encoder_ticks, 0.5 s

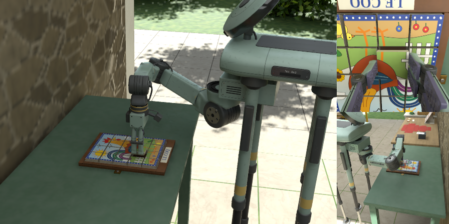R joints 27 102 -69 129 -67 98 -83, 487 218 897, 0 0 -100, -16 99 0, 49. Torso joints 574. Base. Camera -66 1531 1676, 29 -87 -41, -94 -33 2
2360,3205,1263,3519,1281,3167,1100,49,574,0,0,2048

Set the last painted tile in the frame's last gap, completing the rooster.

2360,3195,1242,3530,1261,3155,1103,40,574,0,0,2048
